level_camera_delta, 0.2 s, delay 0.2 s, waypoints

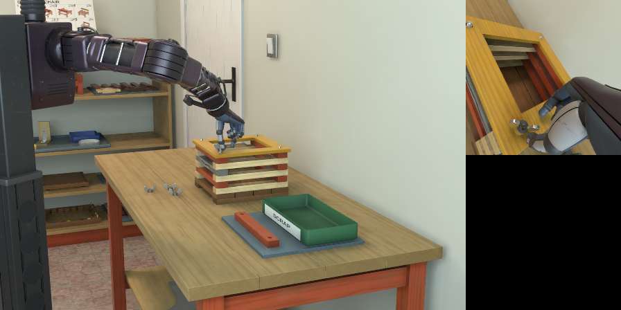R -16 373 1739, 0 100 0, 67 0 74, 15, tips 13 20 104, 13 58 105, 6 37 61, -8 34 55, -18 33 49. Base. Camera 544, 0 23 97, 100 1 0

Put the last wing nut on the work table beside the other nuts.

R492499497500478500492t500506500i500495500m500499501r499500500l500500500 B500500500
